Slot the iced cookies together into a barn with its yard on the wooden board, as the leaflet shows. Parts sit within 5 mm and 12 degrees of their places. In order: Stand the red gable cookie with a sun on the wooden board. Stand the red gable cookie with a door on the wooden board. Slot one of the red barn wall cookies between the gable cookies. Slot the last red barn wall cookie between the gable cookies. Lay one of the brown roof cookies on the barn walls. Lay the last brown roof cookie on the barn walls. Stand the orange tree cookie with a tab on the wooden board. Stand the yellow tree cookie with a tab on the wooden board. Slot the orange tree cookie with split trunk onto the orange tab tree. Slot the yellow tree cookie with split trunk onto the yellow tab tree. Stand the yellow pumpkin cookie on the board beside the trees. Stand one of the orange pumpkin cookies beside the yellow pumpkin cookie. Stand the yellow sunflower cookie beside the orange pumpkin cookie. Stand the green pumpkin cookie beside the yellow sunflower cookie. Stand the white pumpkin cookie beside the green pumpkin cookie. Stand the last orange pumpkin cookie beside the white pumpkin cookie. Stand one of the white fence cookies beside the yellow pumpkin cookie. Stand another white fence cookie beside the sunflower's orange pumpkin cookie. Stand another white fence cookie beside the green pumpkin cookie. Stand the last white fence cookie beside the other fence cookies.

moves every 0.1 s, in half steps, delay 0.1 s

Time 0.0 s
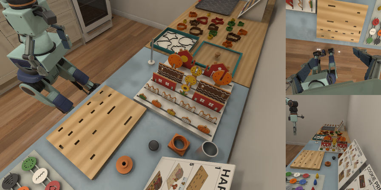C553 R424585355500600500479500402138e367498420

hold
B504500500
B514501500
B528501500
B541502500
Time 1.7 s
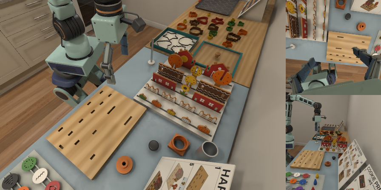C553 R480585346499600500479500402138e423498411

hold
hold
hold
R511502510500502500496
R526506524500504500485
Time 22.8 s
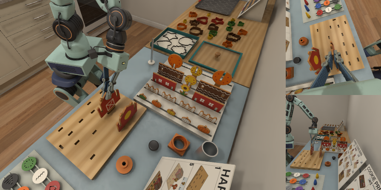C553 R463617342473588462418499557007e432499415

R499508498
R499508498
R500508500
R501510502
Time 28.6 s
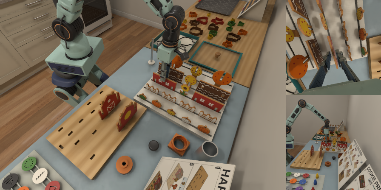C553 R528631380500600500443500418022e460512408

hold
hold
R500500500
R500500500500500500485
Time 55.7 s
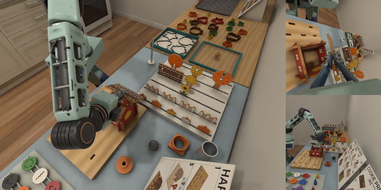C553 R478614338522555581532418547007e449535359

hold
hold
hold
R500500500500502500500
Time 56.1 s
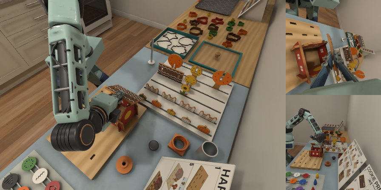C553 R478615338522555581532418547007e449535358

hold
hold
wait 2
R499500498
R496504498
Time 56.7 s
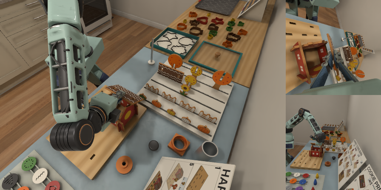C553 R478615338523555580533418547007e449535358

R496508498
R498508497
R497508495
R497508495
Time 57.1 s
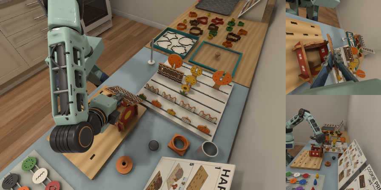C553 R477617337523555581533418547007e449536358

R497508495
R497508495
R495508496
R496506498
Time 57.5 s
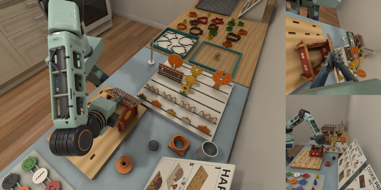C553 R476619336523555581533418547007e449538356

R498504497
R499502498
hold
hold
R500500500500500500505
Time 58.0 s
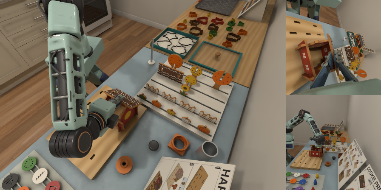C553 R476619336523555581533418547007e449538356

hold
hold
hold
R499496494500500500510
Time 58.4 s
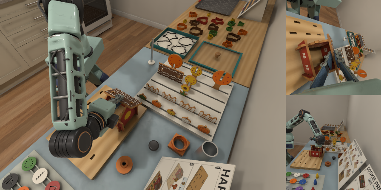C553 R476619336523555581533418547012e449538356

R495486480e480504486
R489474462e467510476
R485462444e453520465
R486452443498496497500e437518461
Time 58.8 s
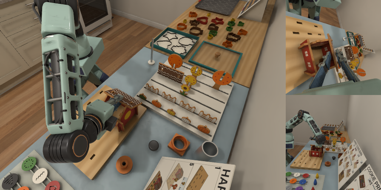C553 R475616331523555581533418547022e445539353

R493442458492490491500e426502470
R506442480486486485500e440486490
R517460501481482481500e472472512
R524478516480478479500
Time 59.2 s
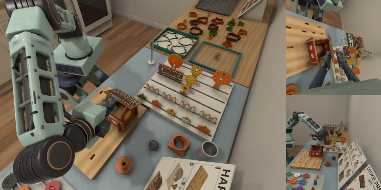C553 R474605322521558579524419553022e432540347

R524488520479476477500
R525494522479478477500
R526496524479478477500
R527498526478478479500
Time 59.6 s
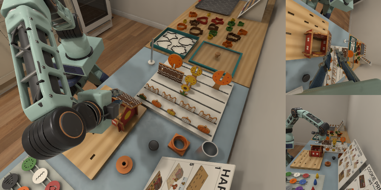C553 R479602326518567572501426567022e432532353

R524500525479478480500
R526500527479476477500
R526502527479478477500
R527504528479478477500
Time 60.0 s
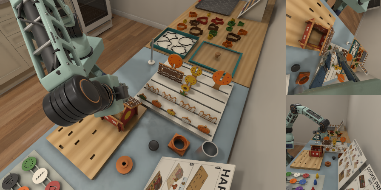C553 R485601332518575564477440576022e431524361

R527504528478476479500
R528506527478478479500
R527506528480478479500
R527504528480478479500
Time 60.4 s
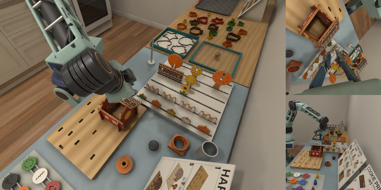C553 R490603338521581555455458579022e430516369

R528504527479478477500
R527506528479478477500
R527506528479478477500
R528506527478478479500
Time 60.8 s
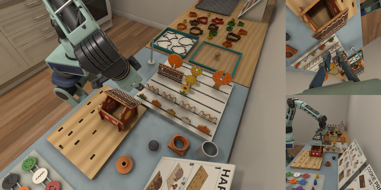C553 R496604344526585546437479574022e428511376

R527504528478478479500
R528504530479476477500
R527506528480476479500
R527506528480476482500
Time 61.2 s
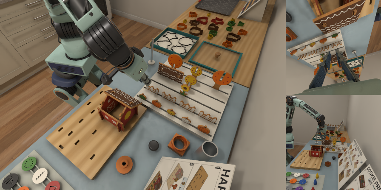C553 R502605350532587538424499566022e426507384

R528506530477476486500
R530506531476474491500
R528506530476472496500
R528506530476470498500
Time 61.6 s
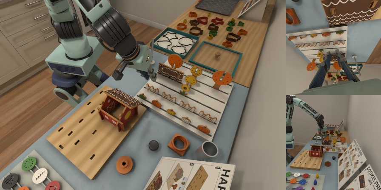C553 R508607357536589529414520546022e426504390

R526504527476472498500
R527506528476472498500
R527506528476470498500
R528506530476470498500
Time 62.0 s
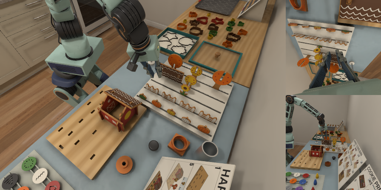C553 R514608362532592521407527525022e428503394

R528506530476472498500
R527504528476472498500
R527504528476472498500
R527504528476472498500
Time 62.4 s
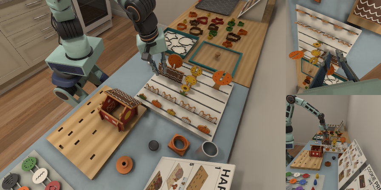C553 R520609369530595510405530495022e430502398

R526506527476474498500
R526506527476474498500
R526506527478474499500
R524506525480476498500
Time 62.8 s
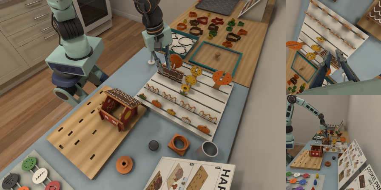C553 R526610375530595498409528471022e432501402

R523506523480476498500
R522506524479476501500
R521506523481478500500
R522506521480478498500
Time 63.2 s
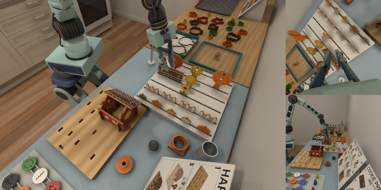C553 R531612381531594489416522450022e434501405

R522506521480478498500
R522506521483478499500
R521506520483480499500
R520508518483480499500
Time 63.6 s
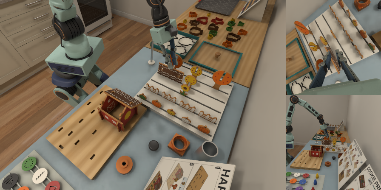C553 R536613385535592481426515434022e437502407

R521508520483482499500
R519508516486484499500
R518510515486484499500
R518512510487486498500
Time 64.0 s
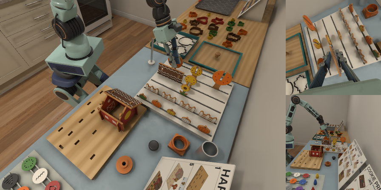C553 R540615389538589475436506423022e441503409

R517514508490488499500
R512512504495492499500
hold
hold
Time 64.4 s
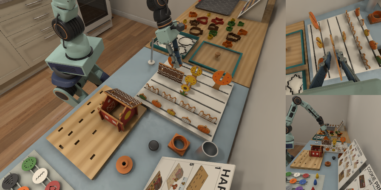C553 R544618391541587472443501418022e444504409

R500498500500500500500
hold
B496501500
B485505500
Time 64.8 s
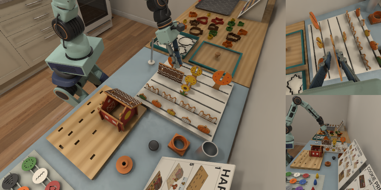C553 R544618391541587472443501418022e444504409

B470511500
B458515500
B450518500
B449518500
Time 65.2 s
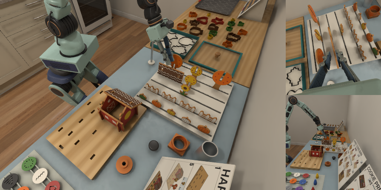C553 R531618399541587472443501418022e434504416

B452517500
B461514500
R502502499 B474509500
hold
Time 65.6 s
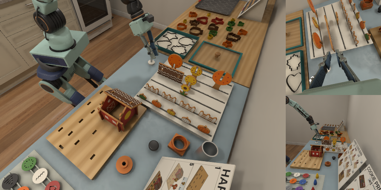C553 R514617410542587472443501418022e416504427

hold
hold
hold
hold
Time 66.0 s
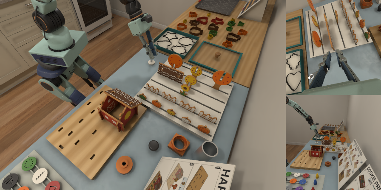C553 R513618410541587472443501418022e414504428

hold
R506510499
R514520496
R522536489
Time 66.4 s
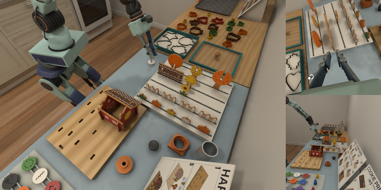C553 R514619410541587472443501418022e414504428

R523548484
R525552483
R526550484
R518540487498500501500
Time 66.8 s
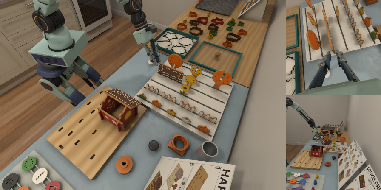C553 R519629407541587472443501418022e423509426

R513528490
R507512496
R502504499
hold
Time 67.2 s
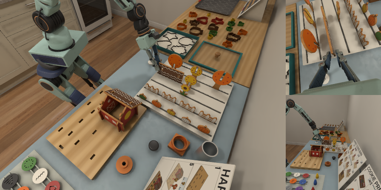C553 R522635405540587472443500418022e429513425

R500500500500500500478
hold
hold
hold
hold
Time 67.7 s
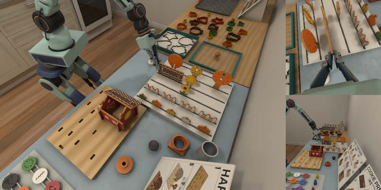C553 R522635405541587472443500418007e429513425

hold
hold
hold
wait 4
R500484500
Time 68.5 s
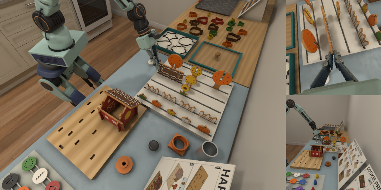C553 R522635405541587472443500418005e429513425

R499466498
R499446498
R494434494498500501500
R482420483495498503500
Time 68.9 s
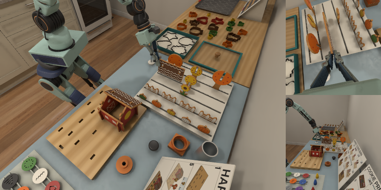C553 R521626405541587472443500418005e425510425

R467414469490500506500
R451426450485500509500
R438440437481500514500
R429460429479500515500
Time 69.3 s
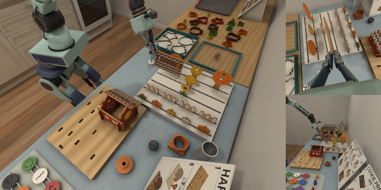C553 R513609396536586465444490418005e414504426

R426472424477502516500
R424484422475502517500
R424488422475500517500
R421490419474500516500
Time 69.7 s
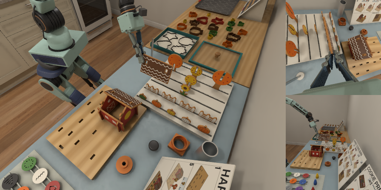C553 R497604380526583450447469421005e405501429

R422490421476502515500
R422490421475502517500
R424490425475500517500
R424490425475500517500
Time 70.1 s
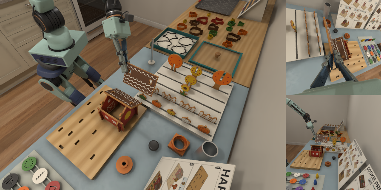C553 R480602363516575436452450428005e400499431

R424490425474502516500
R425492426476502515500
R429496429477500516500
R436506436479500515500
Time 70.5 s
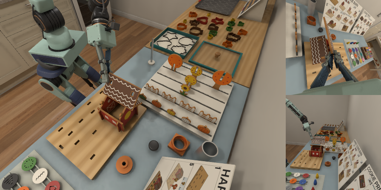C553 R464600347509564424458433439005e397499431

R441520445481500514500e515506470
R455534460481500511500e527512463
R468546475485500509500
R486552492490500506500
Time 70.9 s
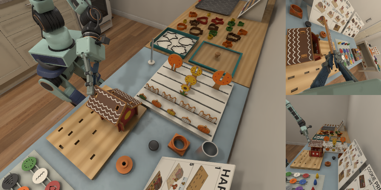C553 R452605336503553415466421449005e400500426

R498548504495502503500
R503538510
R506528510
R505520509500500500500
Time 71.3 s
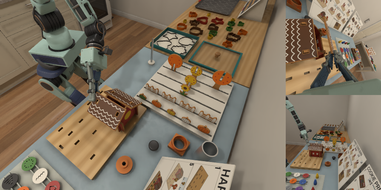C553 R452615336501550414467418452005e409504419

R504514507
hold
hold
hold
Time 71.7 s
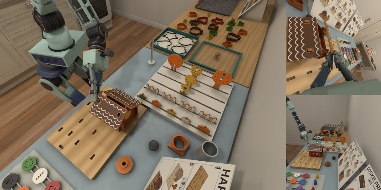C553 R452617338501550413467418452005e412506417

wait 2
R501502502
R499504503
R500508504
R501510506
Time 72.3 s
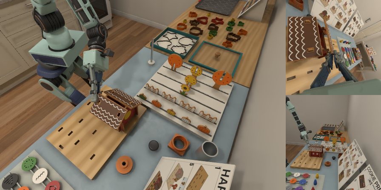C553 R452618338501550414467418452005e412506417

R503508505
R503508505
R503508505
R505508504
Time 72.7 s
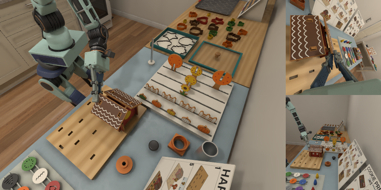C553 R453620339501550414467418452005e414507416

R505508504
R503508505
hold
R501502502
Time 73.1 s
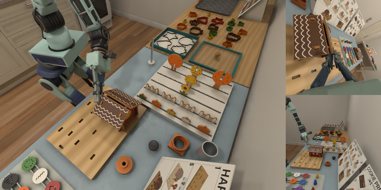C553 R454622340501550414467418452005e416508415

R500500500
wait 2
R500500500500500500510
R500500500500500500506
hold
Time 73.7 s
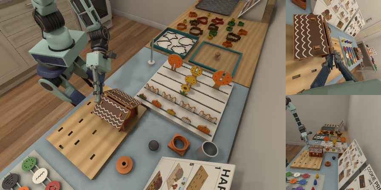C553 R454622340501550414468418452006e416508415

hold
R500496507500500500510
R500490519
R500478538
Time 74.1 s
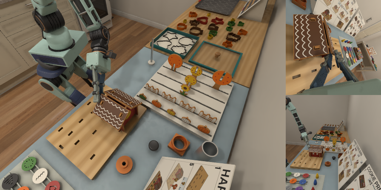C553 R454622340501550414467418452012e416508416

R499468559
R499456571
R501450572
R516446565503500498500
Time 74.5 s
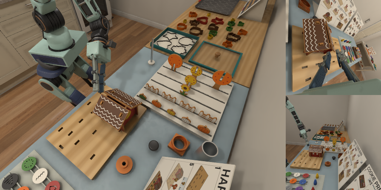C553 R454616350501550414468418452022e410503424

R541442557510500494500
R568448550515502491500
R585464544521502488500
R597482537522500487500
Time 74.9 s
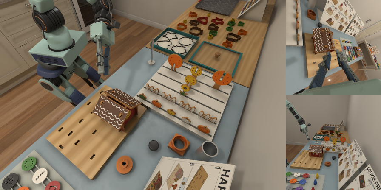C553 R459604364503554416465422448022e400499433

R604492533524500485500
R605498530524500485500
R605500527525500483500
R605502527525498483500
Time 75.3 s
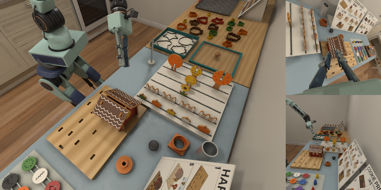C553 R483600372509568428456437435022e406501431

R605504527523498484500e543520467
R605504527523500484500
R603504524525500483500
R604502526525498483500
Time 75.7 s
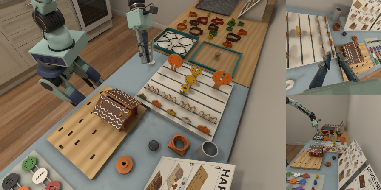C553 R506601379517579441449455426022e416505424

R604502526523498484500
R602504525523500484500
R596504523521500485500
R588504521519500486500
